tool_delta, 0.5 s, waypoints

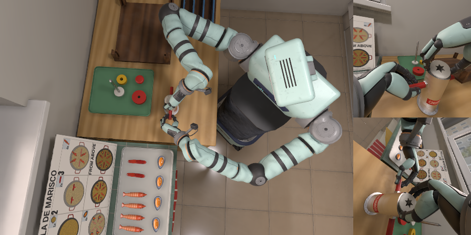R -24 922 270, -30 92 24, -62 0 -79, 43, tips 12 11 104, 20 67 105, 5 67 105. L -31 966 211, 3 62 79, 100 4 -7, 9, tips 12 -27 104, 17 -48 105, 3 -49 105. Base. Camera 1067, 0 98 21, 100 0 0

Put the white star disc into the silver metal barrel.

R495500494501515499485t501517497i499491499m500491498 L500500500500500500491t500491497i500505498m500504498 B500500500
